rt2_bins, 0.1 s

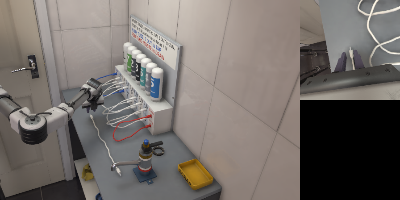R 685 5 59, 1 46 -89, 100 -2 0, 23. Base. Camera 421 -1169 856, 40 75 -52, 90 -44 5

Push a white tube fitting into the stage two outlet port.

0 129 128 125 128 128 128 201 128 128 128
